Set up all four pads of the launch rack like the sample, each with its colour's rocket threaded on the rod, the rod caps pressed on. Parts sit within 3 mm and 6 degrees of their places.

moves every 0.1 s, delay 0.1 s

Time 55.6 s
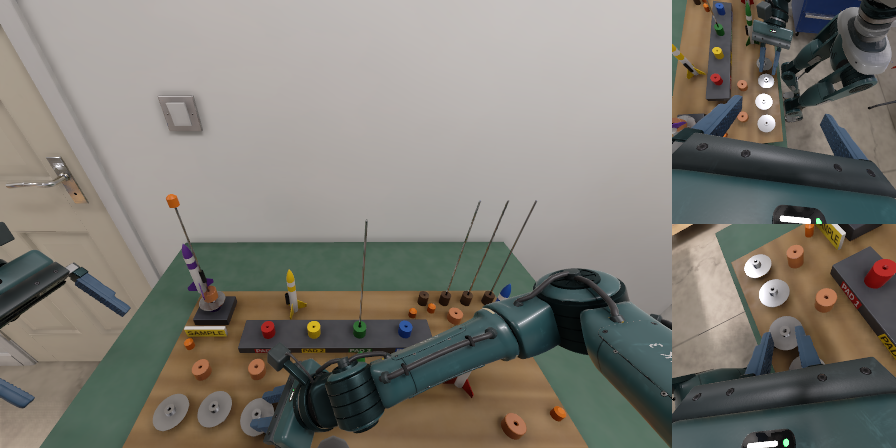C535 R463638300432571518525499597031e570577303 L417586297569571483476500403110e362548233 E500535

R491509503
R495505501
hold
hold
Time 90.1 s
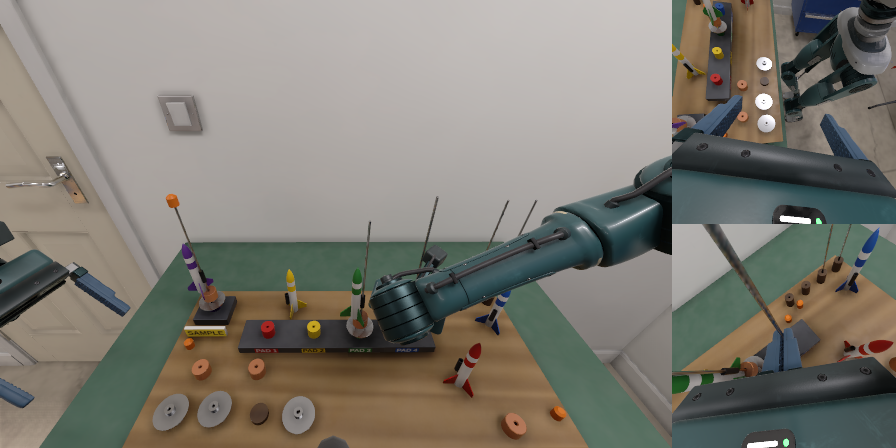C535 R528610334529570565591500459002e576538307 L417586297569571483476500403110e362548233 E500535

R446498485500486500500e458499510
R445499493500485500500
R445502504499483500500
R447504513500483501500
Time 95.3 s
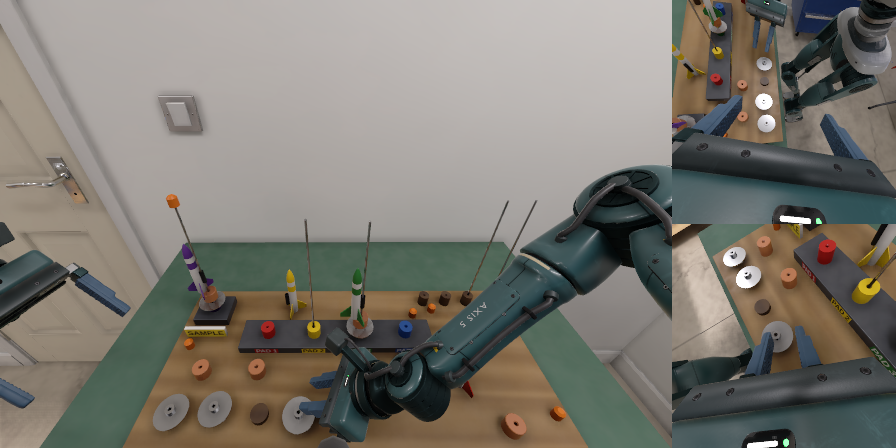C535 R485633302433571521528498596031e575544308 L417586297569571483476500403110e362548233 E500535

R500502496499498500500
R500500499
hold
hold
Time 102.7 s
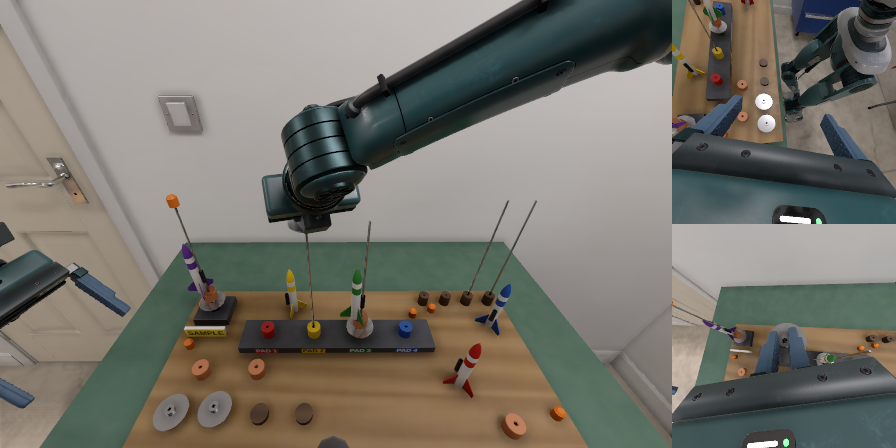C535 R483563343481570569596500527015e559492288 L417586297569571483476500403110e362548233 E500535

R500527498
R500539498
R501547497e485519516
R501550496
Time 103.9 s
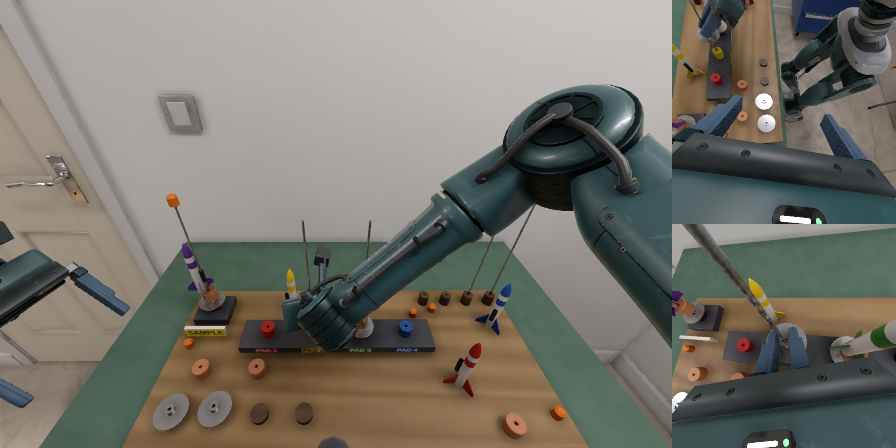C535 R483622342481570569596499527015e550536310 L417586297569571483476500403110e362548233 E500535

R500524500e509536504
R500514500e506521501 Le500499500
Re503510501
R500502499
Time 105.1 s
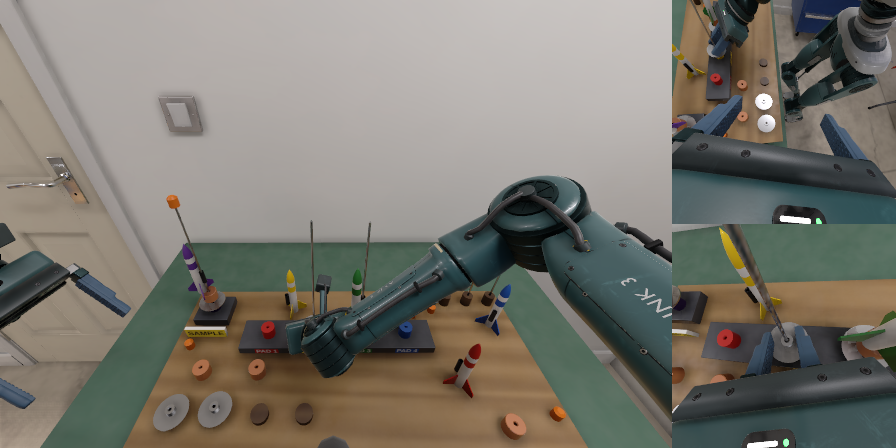C535 R483632342481570569596499527031e552548311 L417587297569571483476500403110e362548233 E500535

R502496496
R503491492
R502486486500499500500
R501485481500496500500
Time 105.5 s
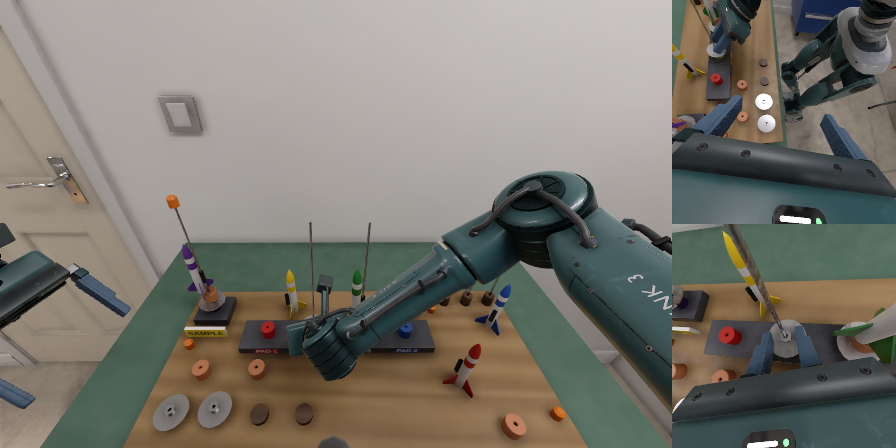C535 R484629338481570569596499528031e554545311 L417587297569571483476500403110e362548233 E500535

R496490479500491500500
R490496479500486500516
R484501478500482500500
R480504478500482500500
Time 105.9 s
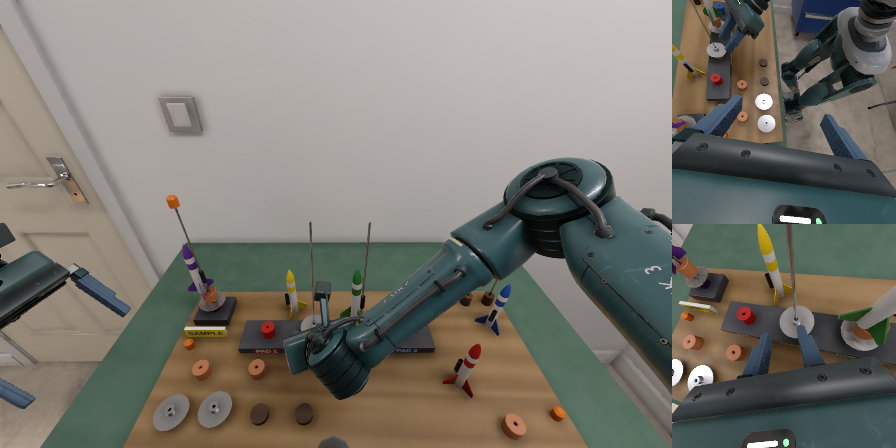C535 R480626329468570564589499546045e555542311 L417587297569571483476500403110e362548233 E500535

R476508480500482500500
R472512481500482500500
R469514482500485500500
R469515483500488500500
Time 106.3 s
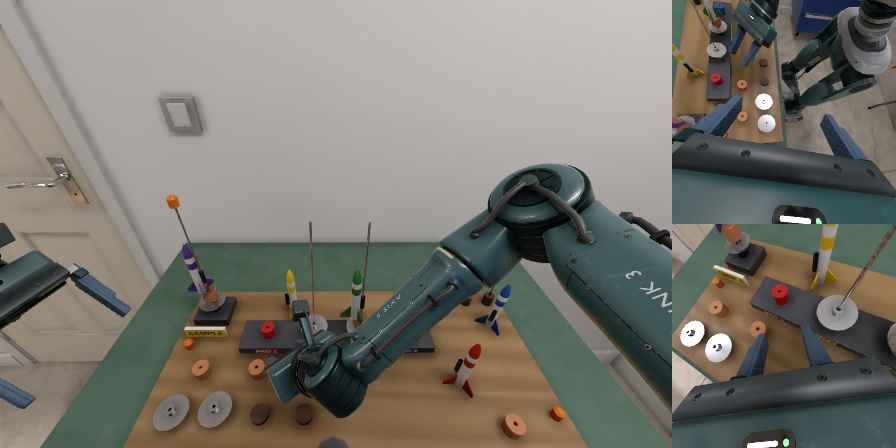C535 R468631320453570554575499567047e549545311 L417587297569571483476500403110e362548233 E500535

R476512487500493500500
R485508492e483506498
R493504496
hold
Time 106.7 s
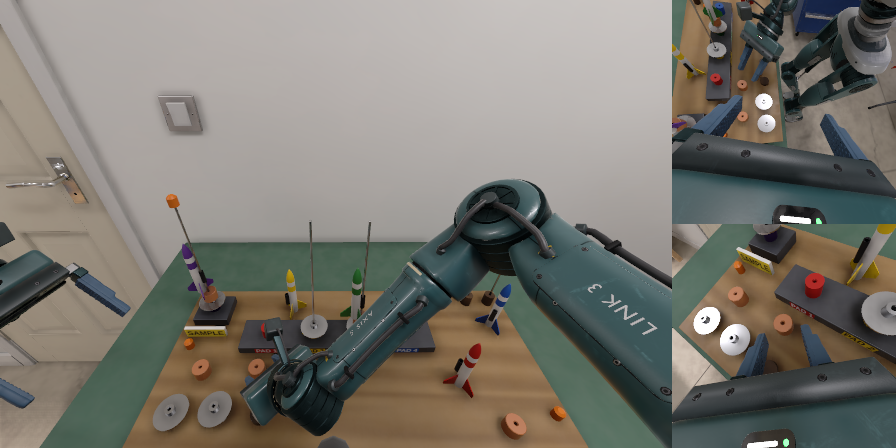C535 R461634316450570551570498571047e542548310 L417586297569571483476500403110e362548233 E500535

hold
hold
R497504503
R493509507
R490514510e499518499
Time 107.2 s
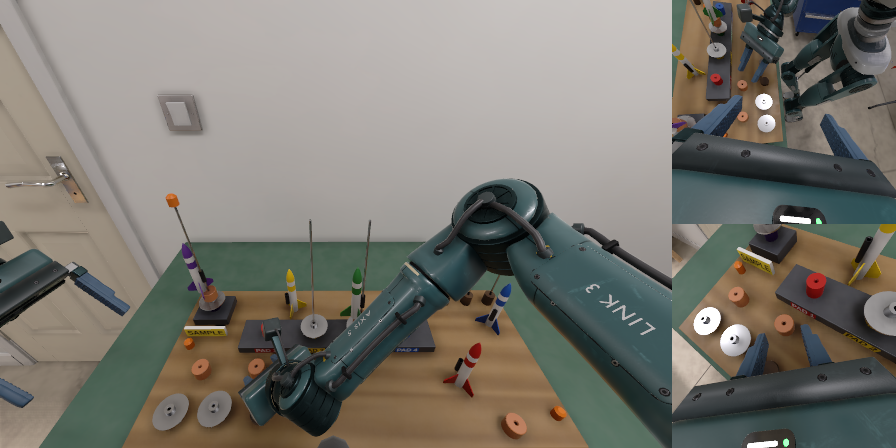C535 R459636318450570551570498571047e541550310 L417586297569571483476500403110e362548233 E500535

R489516511e500524498
R490515510e499520498
R492511508e500516498
R496505505e502510499
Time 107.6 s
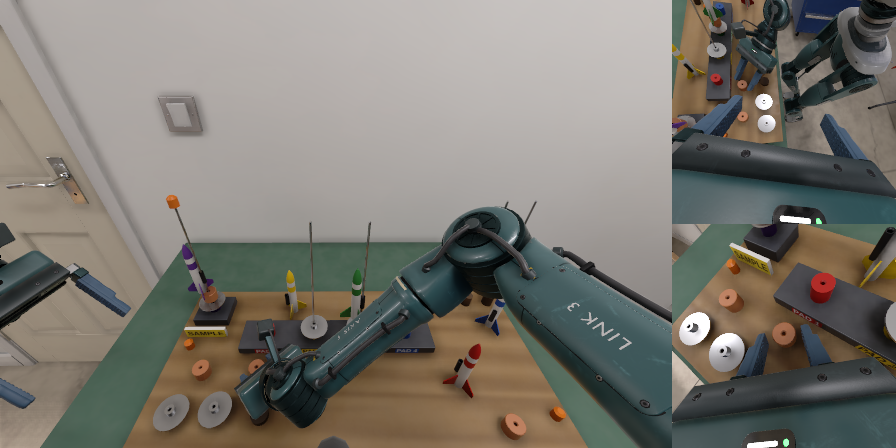C535 R456642321450570551570498571047e541559309 L417586297569571483476500403110e362548233 E500535

R499501502
hold
R500500499500499500483
hold
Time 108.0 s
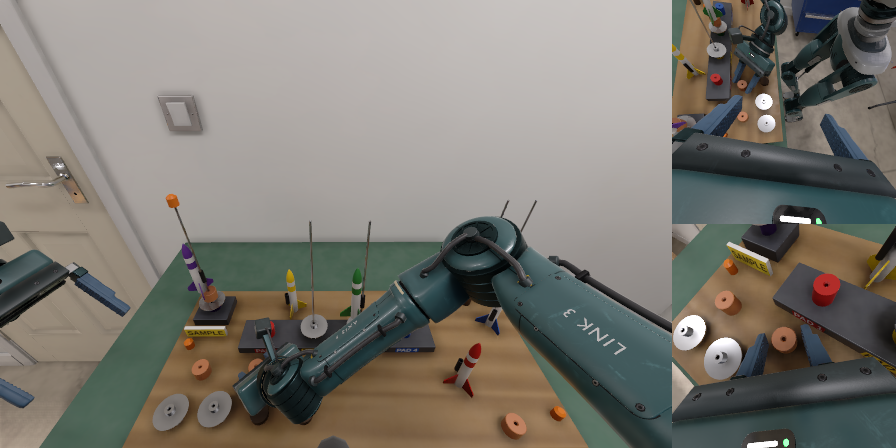C535 R455643322450570551570498571047e541559309 L417586297569571483476500403110e362548233 E500535

hold
R500500501
R500500501500500500497
hold
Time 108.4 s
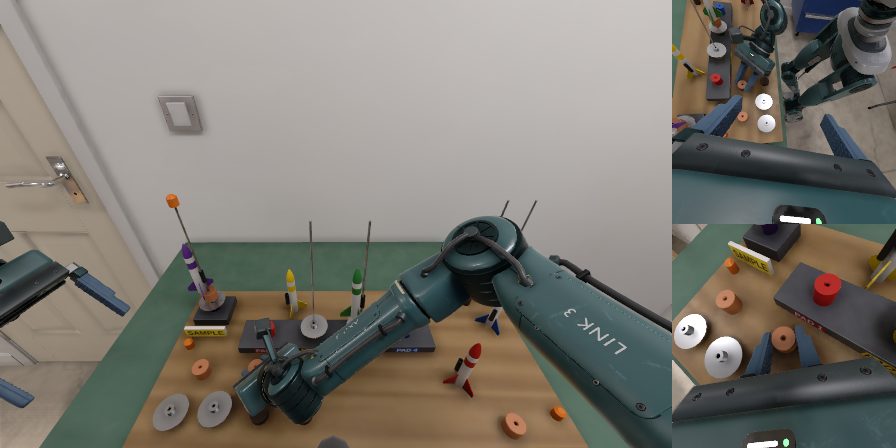C535 R455643322450570550570498572031e541559309 L417586297569571483476500403110e362548233 E500535

hold
R500494500
R501486500500501500500
R505475500500503500500
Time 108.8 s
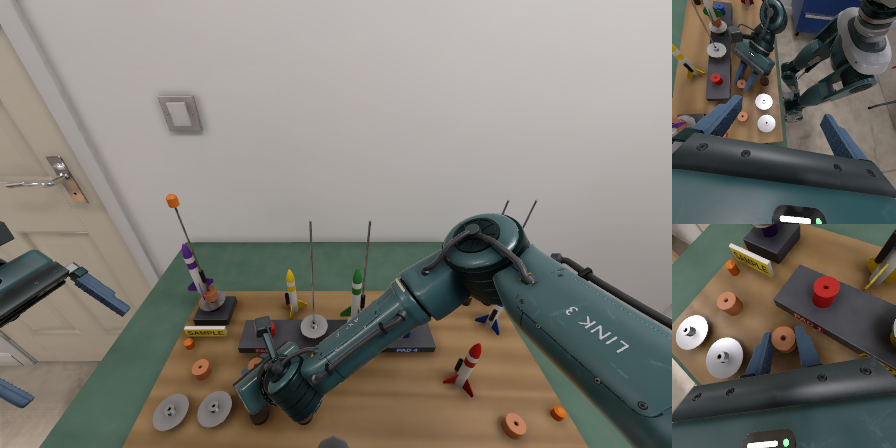C535 R455640322450570551570498571031e542557310 L417586297569571483476500403110e362548233 E500535

R510466500500507500500
R516459501500511500500
R521455502500514500500
R523454502500515500500
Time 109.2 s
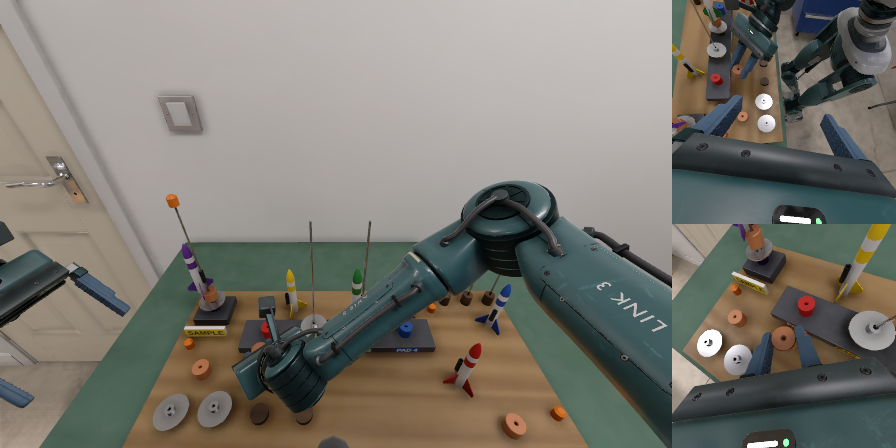C535 R462623323458570558580499560031e546545311 L417586297569571483476500403110e362548233 E500535

R524454502500514500500
R524453502500514500500
R524454502500514500500
R525454502500515500500
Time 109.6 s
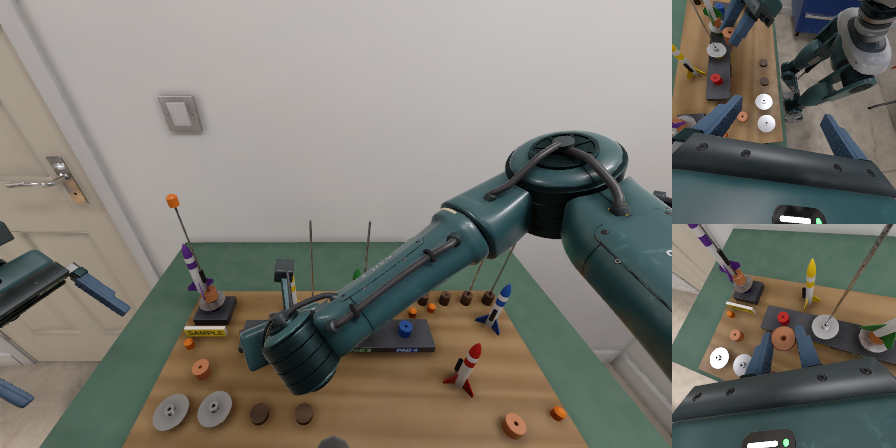C535 R472603323470570565591500542031e553532310 L417586297569571483476500403110e362548233 E500535

R525454502500516500500
R525454502500516500500e512469490
R525454502500516499500
R525454502500516499500
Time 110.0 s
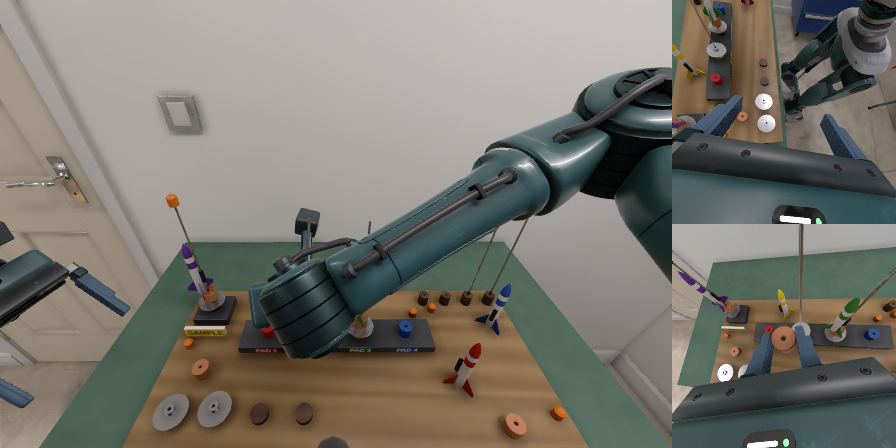C535 R483582323486570570598500520031e559519306 L417586297569571483476500403110e362548233 E500535

R525455502500516500500
R524458502500512500500
R521462502500508500500
R515473502
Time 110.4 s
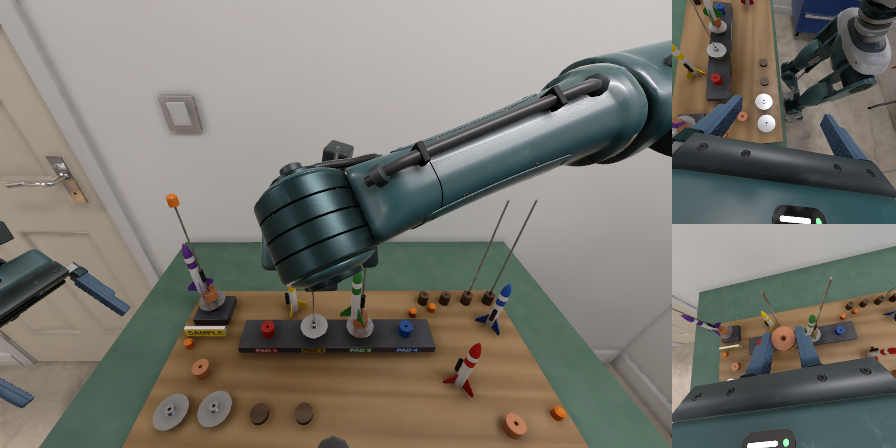C535 R493564324498570571600500502031e566510301 L417586297569571483476500403110e362548233 E500535

R509484501
R504492500
hold
hold
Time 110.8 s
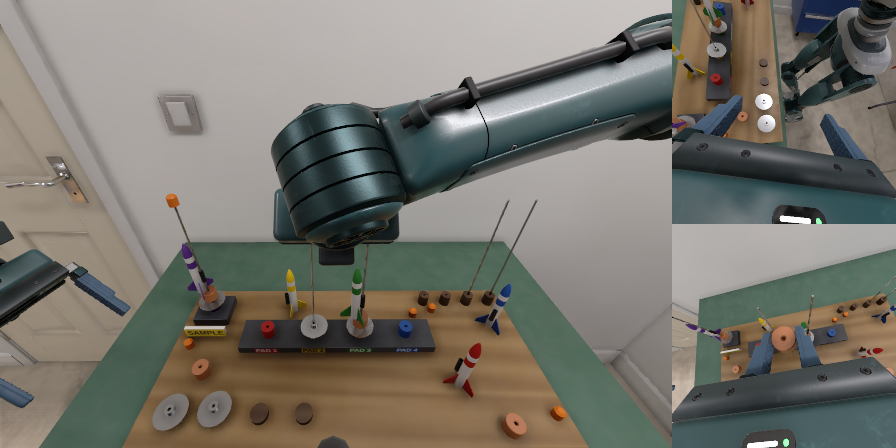C535 R496559324499570571600500501031e569508299 L417586297569571483476500403110e362548233 E500535

hold
hold
R496501506
R492501514
R487502523
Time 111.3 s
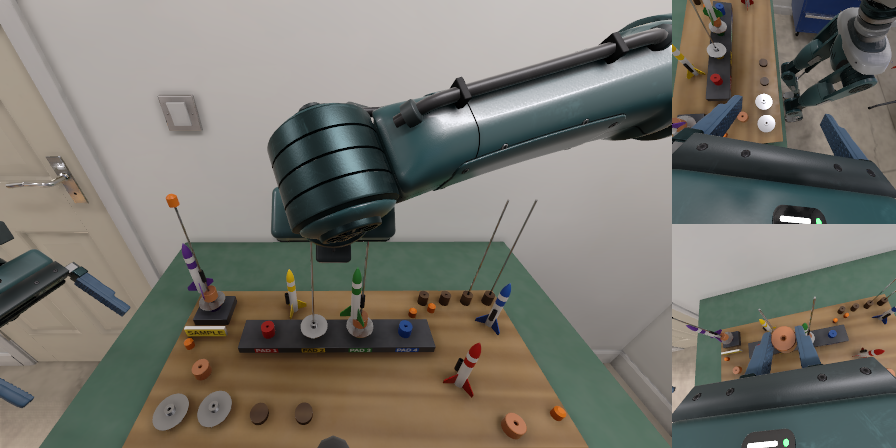C535 R494560327499570571600500501031e568509300 L417586297569571483476500403110e362548233 E500535

R484503529
R483502529
R485501525
R490501517
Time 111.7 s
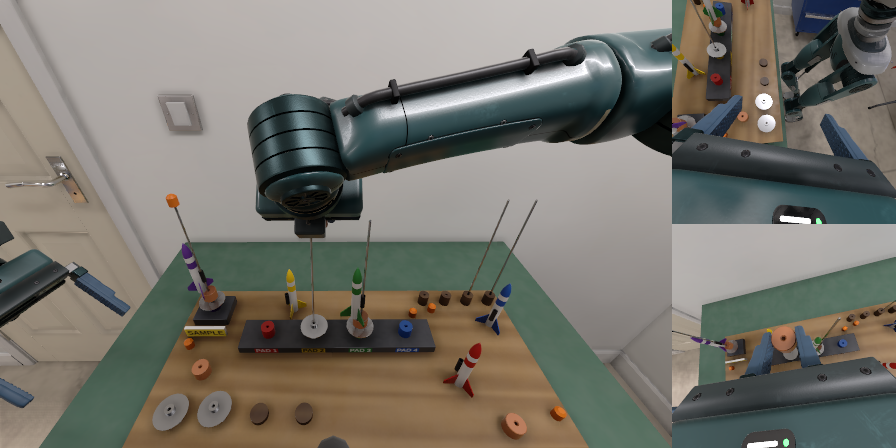C535 R487560339499570571600500501031e562512302 L417586297569571483476500403110e362548233 E500535

R495500510
R497500505
R498501503
R499503501e498498499
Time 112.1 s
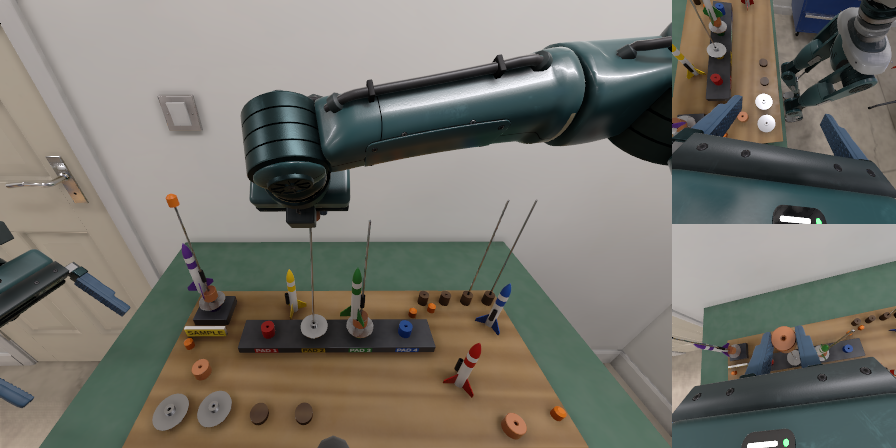C535 R485561342499570571600500501031e561513303 L417586297569571483476500403110e362548233 E500535

R500504500
R500505499
R500506499
R500504500
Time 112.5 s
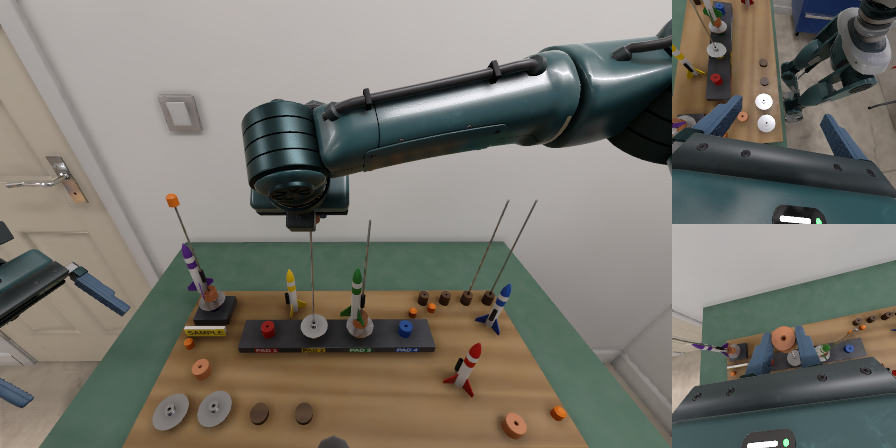C535 R485563342499570571600500501031e560513303 L417586297569571483476500403110e362548233 E500535

hold
hold
R500506500
R500513499
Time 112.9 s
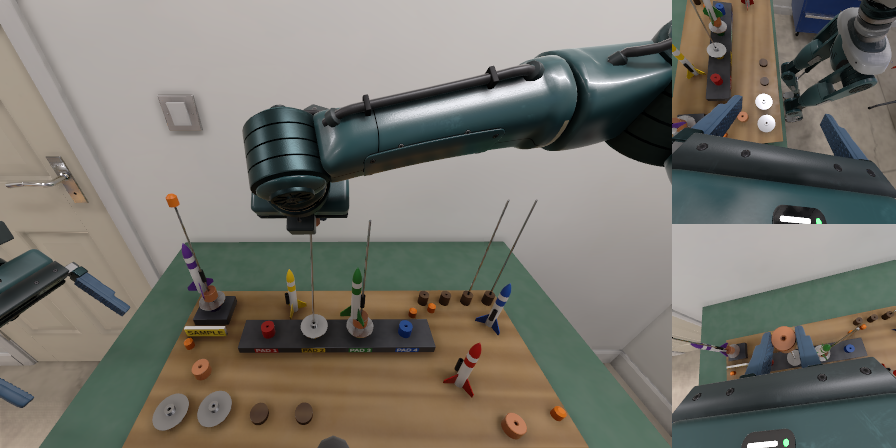C535 R485564342499570571600500501031e560514303 L417586297569571483476500403110e362548233 E500535

R498525499
R497536499
R496545498
R497548498
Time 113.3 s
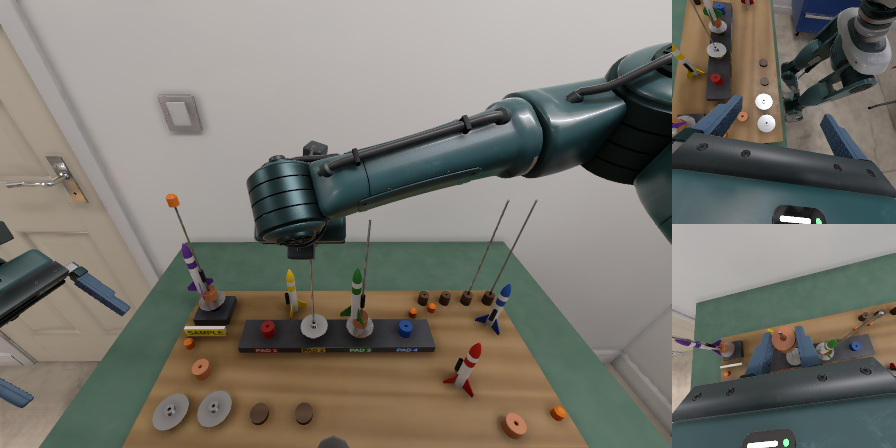C535 R484579342499570571600500501031e557521306 L417586297569571483476500403110e362548233 E500535

R497550498
R499550499e488524507
R500549500
R500549500
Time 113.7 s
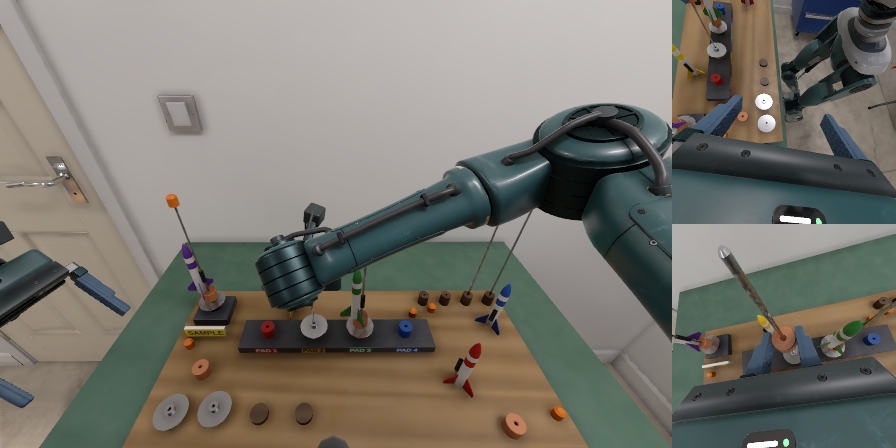C535 R484601342499570572600500501031e553532310 L417586297569571483476500403110e362548233 E500535

R500549499
R500548499
R500542500
R500534500
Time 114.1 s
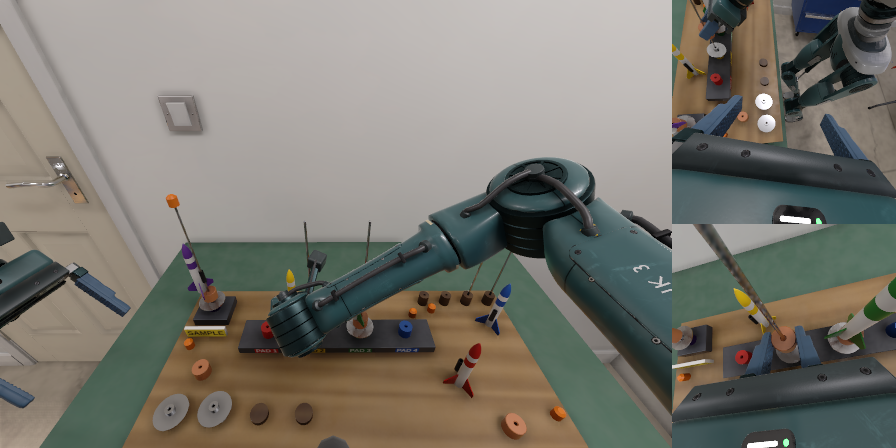C535 R484621342500570572600499501031e548545311 L417586297569571483476500403110e362548233 E500535

R500523499
R500513500
R500505500
hold
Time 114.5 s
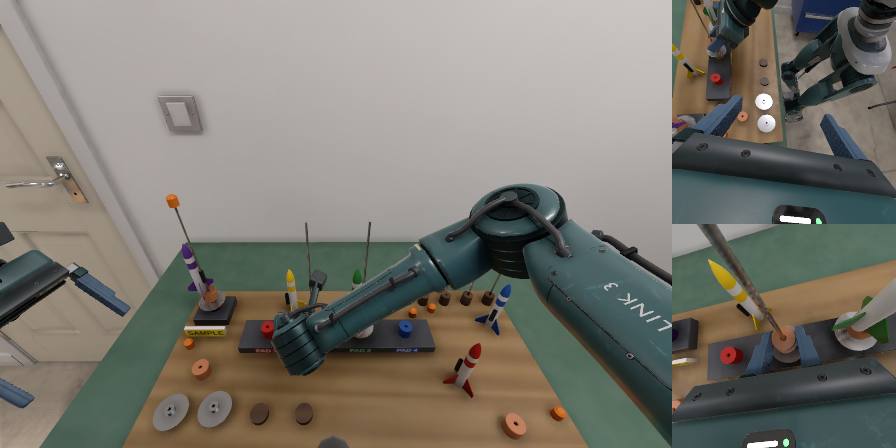C535 R484628342499570572600500501031e547550311 L417586297569571483476500403110e362548233 E500535

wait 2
R500501500500501500516
hold
R500501500499500500500
hold
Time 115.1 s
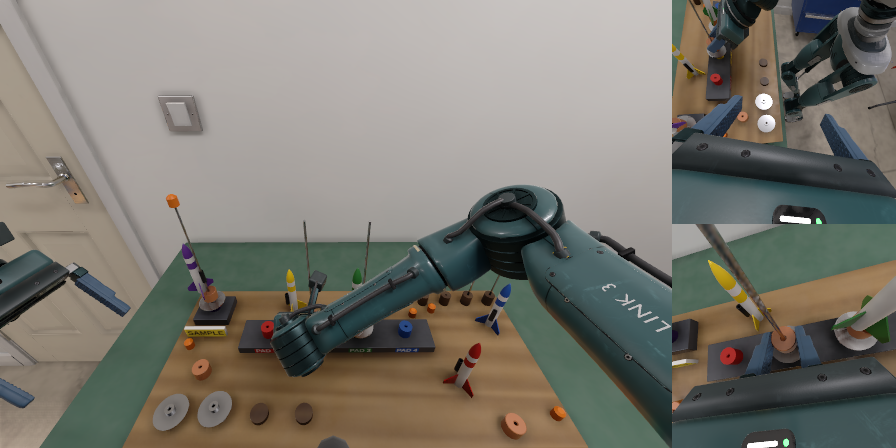C535 R484628342500569572600499501031e547550311 L417586297569571483476500403110e362548233 E500535

hold
hold
hold
hold
R500497497 L502503500
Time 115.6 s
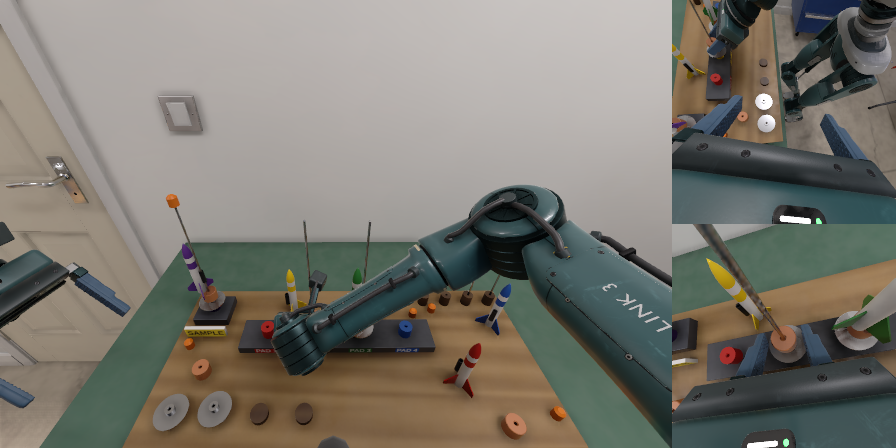C535 R484628342500570571600500501047e547550311 L417586297569571483476500403110e362548233 E500535

R500493493 L505508500500501500500
R501487487 L510516500500505501500
R502480480500501500500 L515525500501512502500
R507478477498504500500 L517530501502520504500
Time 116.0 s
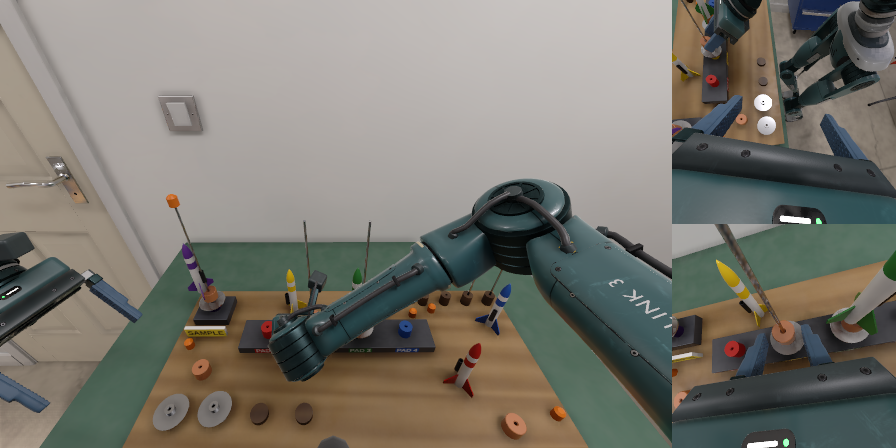C535 R484623336500570571600500500047e548547311 L421593297566572477467500406110e362548238 E500535

R515482479494509500500e507487500 L517531503503528506500
R522486483491513500500e512489500 L516529506504533506460
R527489485490515501500 L515526509505534506460
R531490487490515502500 L514524513506534505460
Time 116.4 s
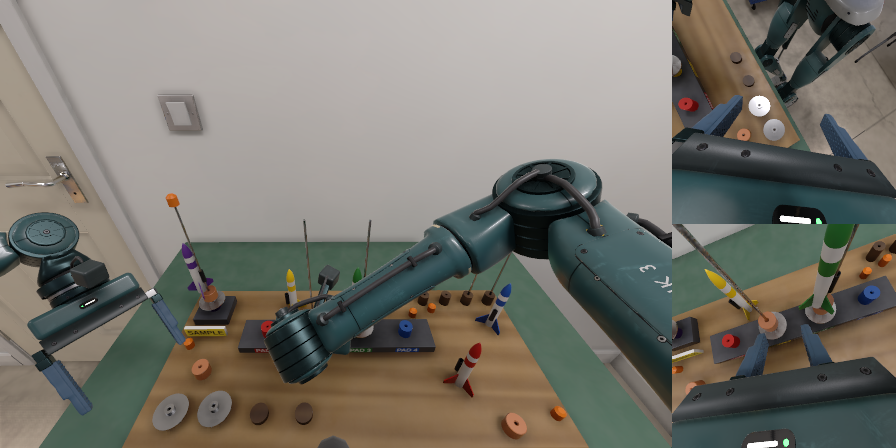C535 R493616328510578562599500483047e553542311 L428605299543579456428500430100e367549260 E500535

R534490488490515502500 L514523517507534504460e525502550
R537491489490515503500 L514521522507535503460e530502549
R541491490490516503500 L514519527507535503460e533504545
R543491492491516504500 L515517530508534502461e536504542
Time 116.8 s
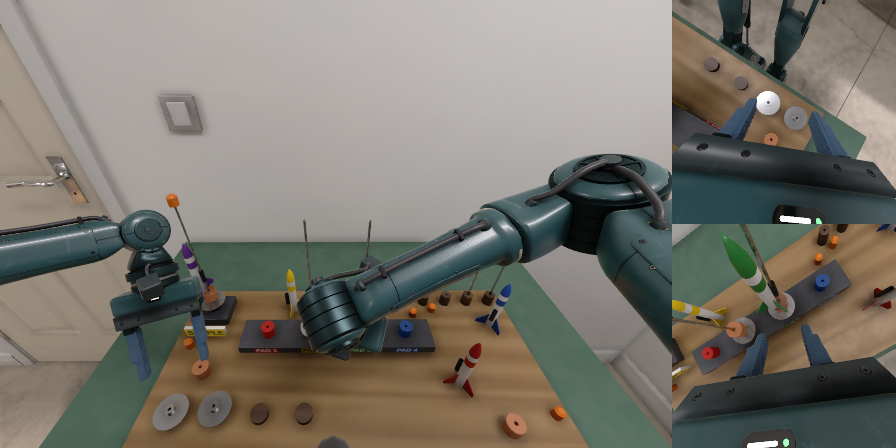C535 R511612322520588544591500458047e569541309 L435617310509586449402500482060e380552281 E500535

R545491493491515504500 L517515534508534500500e537503537
R546491493491515505500 L517512537508535499500e539502534
R548490495491515505500 L519510540508535498500e540500530
R549490496492514505500 L520507542508534498500
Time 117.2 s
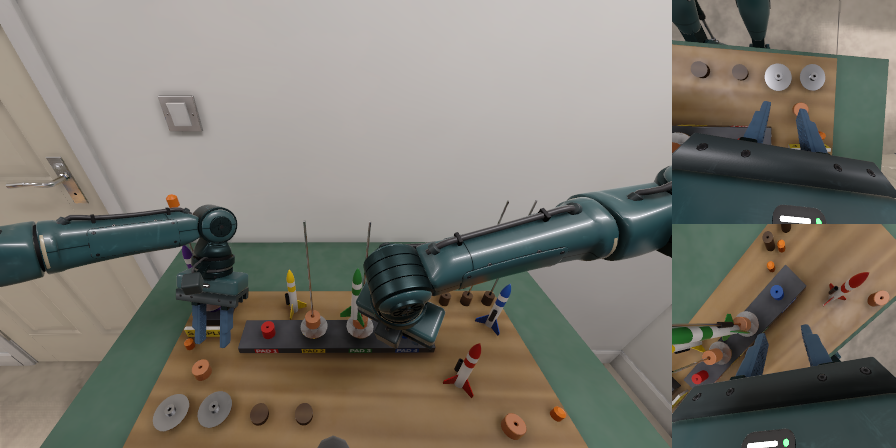C535 R529608320521593529581501441047e591539301 L442621324489590459404501528034e396552296 E500535

R550489497494513505500 L521504543508534497500
R550490497495509504500 L522500542507534496500
R550490499497506502500 L524496542506535495500
R551490500 L527491540505534494500
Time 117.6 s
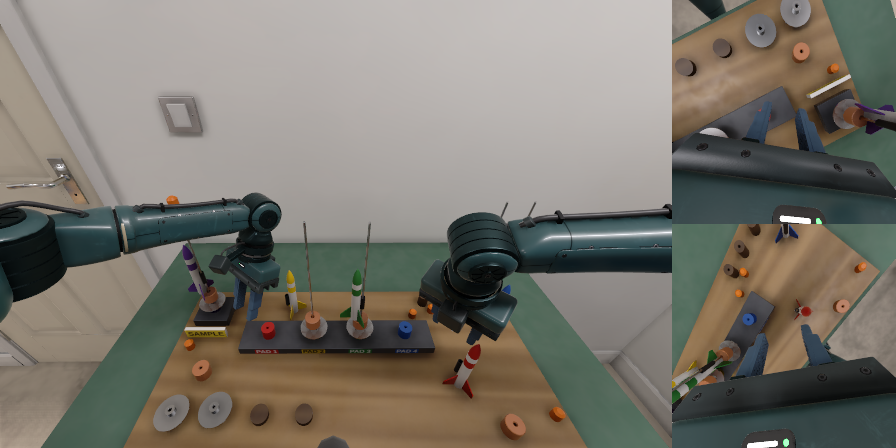C535 R551604319518596520572501430047e612539285 L452621343476594477431500572034e412552305 E500535

R551490500 L530486538504531494500
R551490499500500500500 L532480532504525494500e530488509
R552490498e524506452 L531476523503518496500
R552491497 L525478514501510498500
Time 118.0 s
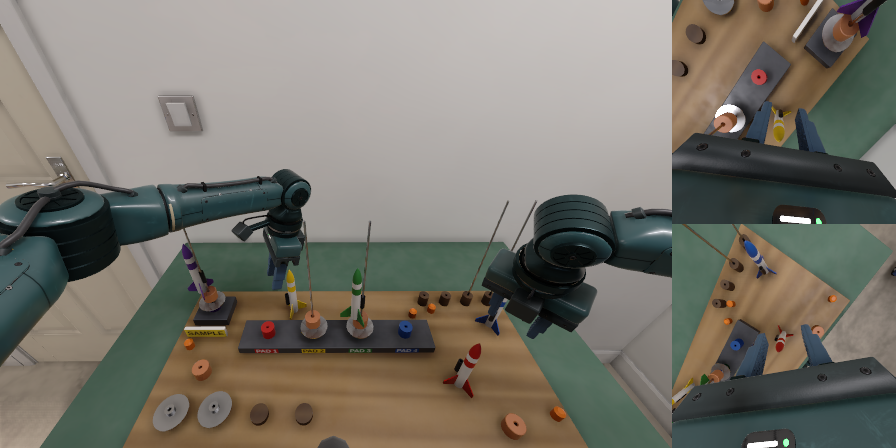C535 R574599319517597519571501430047e625540264 L465613356477597491463500593034e426547308 E500535

R551491495 L518484507500504499500
R552492493 L510491502
R552492491
R549494489
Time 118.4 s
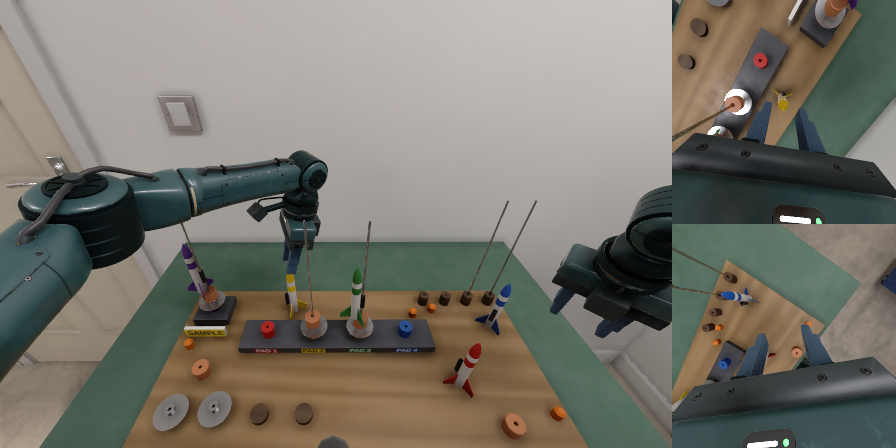C535 R597595316517597519571501430047e631546244 L470608358478597492466500594034e431545309 E500535

R545495487
R536496488
R524498491
R513499495
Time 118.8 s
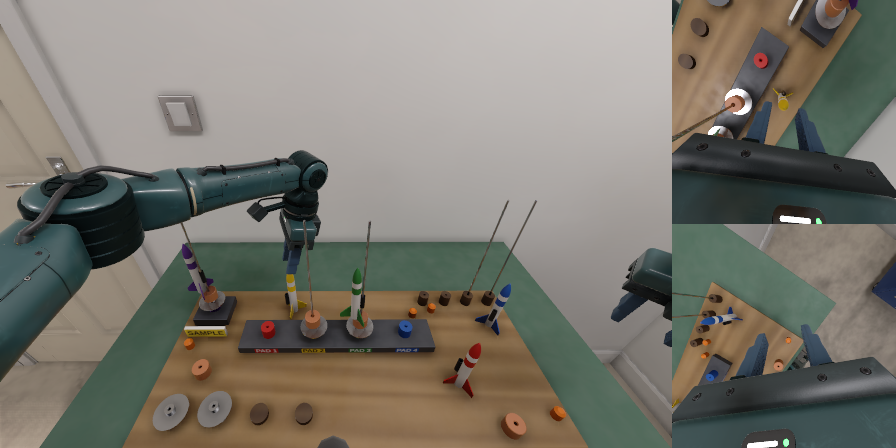C535 R613594311517597519571501430047e631550231 L470608358478597492466500594034e430545309 E500535

hold
hold
hold
hold
L500505500
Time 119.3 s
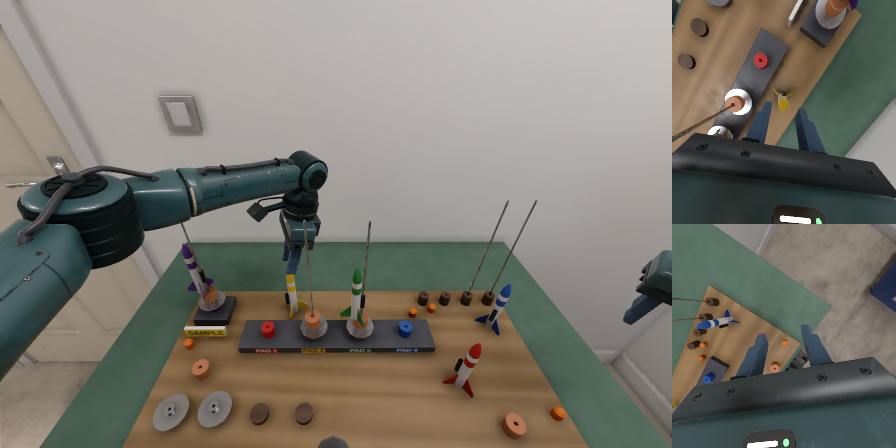C535 R614594310518596519571501430047e631550230 L470608358478597492466500594034e431545309 E500535

L500511500
L500517500
L500520501
L500522500
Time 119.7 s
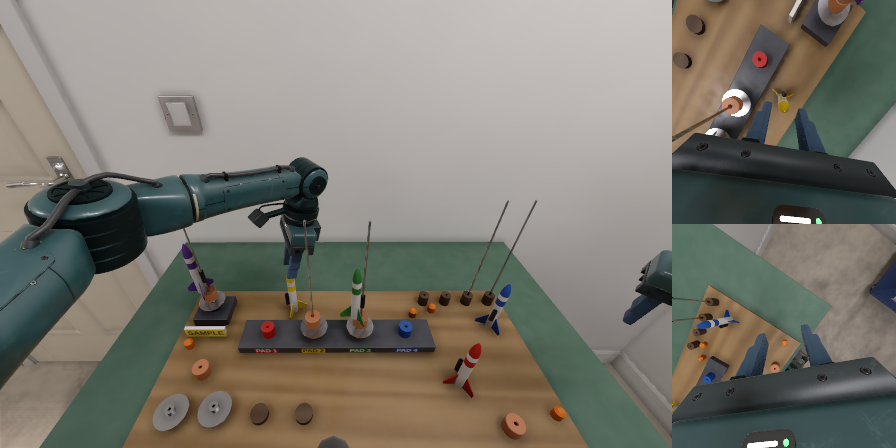C535 R614594310518596519571501430047e631550230 L470614358478597492466500594034e431549309 E500535

L500522500
L500518500
L500513500
L499507500
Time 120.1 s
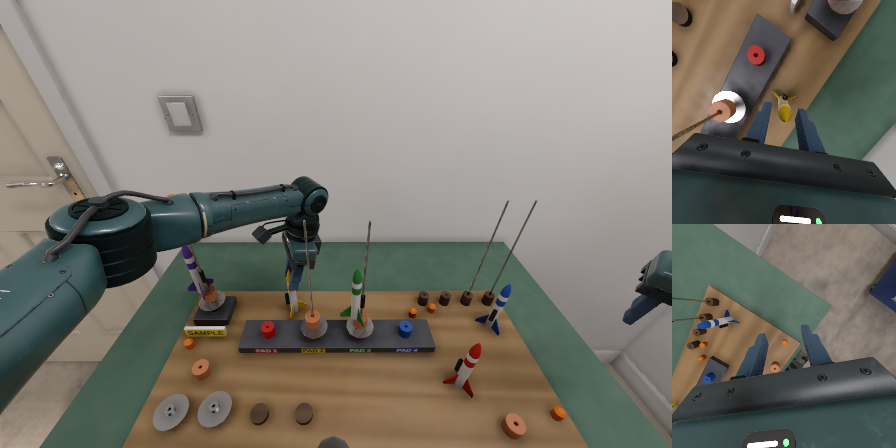C535 R614594310518596519571501430047e631550230 L470622358478597492466500594034e432554309 E500535

hold
hold
L500499500500501500481
hold
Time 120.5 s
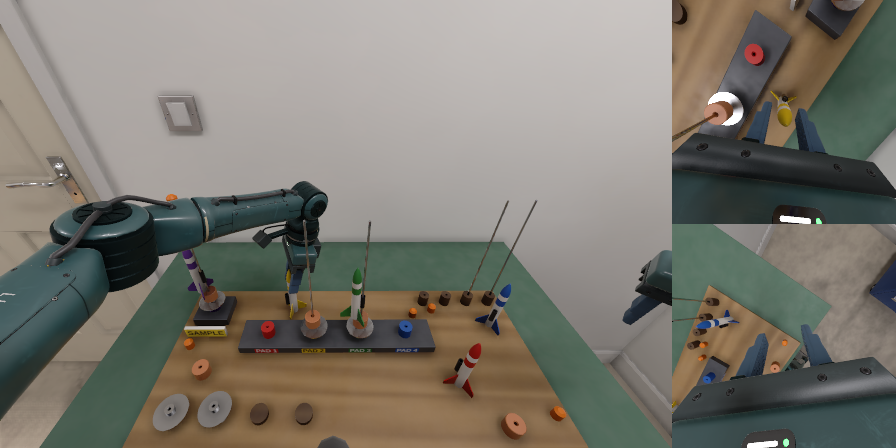C535 R614594310518596519571501430047e631550230 L470623358478597492466500594034e432554309 E500535

L500500500
hold
hold
L501501500500500500497
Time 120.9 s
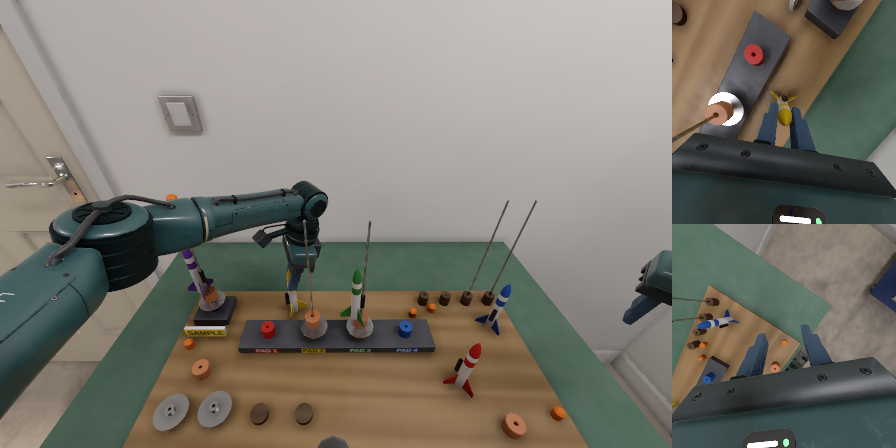C535 R614594310518596519571501430047e631550230 L470623358478597492467500594017e432554309 E500535

hold
hold
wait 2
L500494500
L500488500500499500500
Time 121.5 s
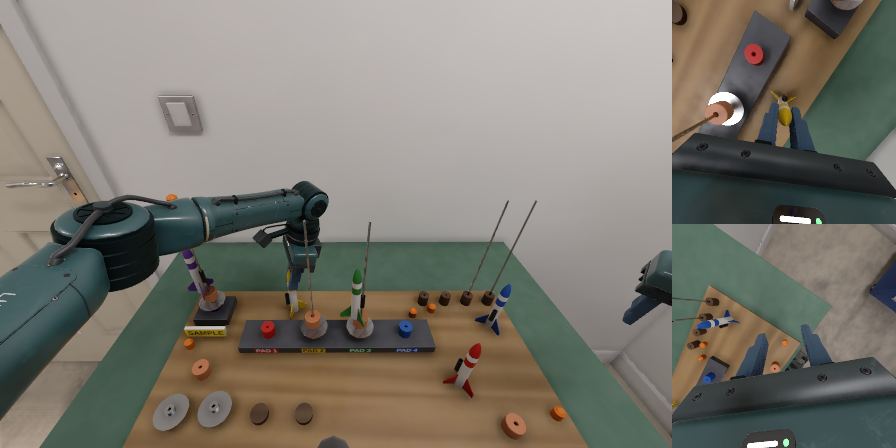C535 R614594310518596519571501430047e631550230 L470622358478597492467500594016e432554309 E500535

L500482500500493500500
L500480498500486500500
L500477498500477500500e499487500
L501475497500470500500
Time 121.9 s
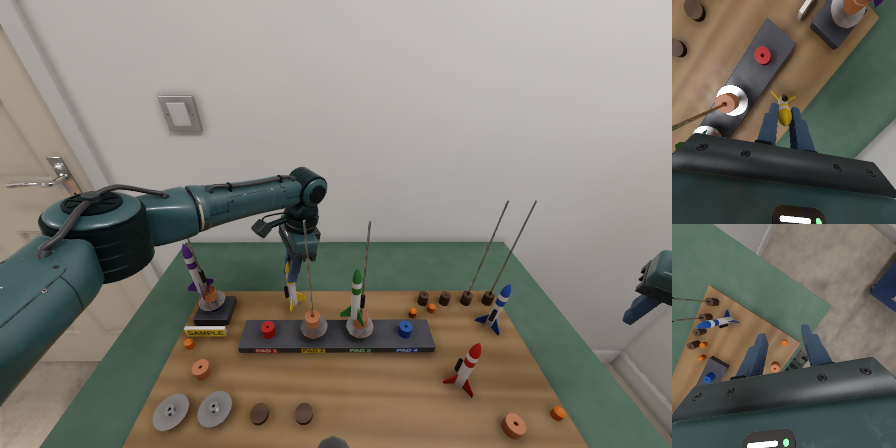C535 R614594310518596519571501430047e631550230 L470614358480597488448500586016e431549309 E500535

L502474496500466500500
L501473496500464500500
L501471496500464500500
L501469496500464500500e492485499
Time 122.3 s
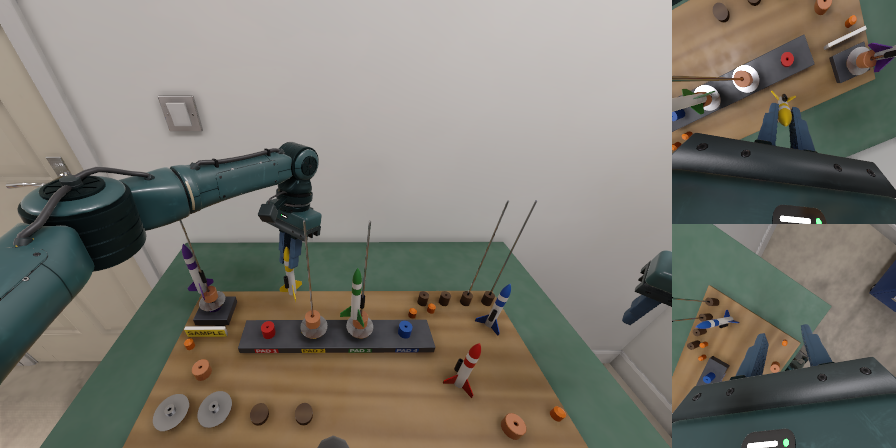C535 R614594310518596519571501430047e631550230 L471602356489597479412500548016e430545309 E500535

Re499503500 L501467496499465500500
L501466496499465500500
L501466496500464500500
L501465496500464500500
